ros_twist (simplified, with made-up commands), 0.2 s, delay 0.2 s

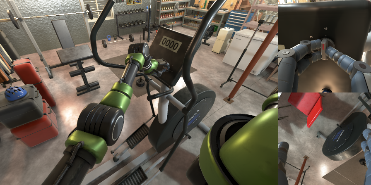R 95 -877 1580, 1 -6 -100, 62 78 -4, 126, tips 0 -75 146, 12 74 147, -12 74 147. L 590 -486 1422, 7 -93 -36, 9 37 -93, 4, tips 0 9 144, 12 -13 146, -12 -10 146. Camera 105 -47 1799, 66 -36 -66, -49 -87 0

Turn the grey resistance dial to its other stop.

right_twist: {linear: {x: 0.003, y: 0.000, z: 0.000}, angular: {x: 0.00, y: 0.00, z: 0.00}}
right_gripper: {position: 0.126}
right_thumb: {thumb_x: 0.000, thumb_y: 0.000, thumb_z: 0.000}
right_index: {index_x: 0.000, index_y: 0.000, index_z: 0.000}
right_middle: {middle_x: 0.000, middle_y: 0.000, middle_z: 0.000}
left_twist: {linear: {x: 0.000, y: 0.000, z: 0.000}, angular: {x: 0.00, y: 0.00, z: 0.00}}
left_gripper: {position: 0.008}
left_thumb: {thumb_x: 0.000, thumb_y: 0.007, thumb_z: 0.001}
left_index: {index_x: 0.000, index_y: -0.007, index_z: 0.000}
left_middle: {middle_x: 0.000, middle_y: -0.006, middle_z: 0.001}
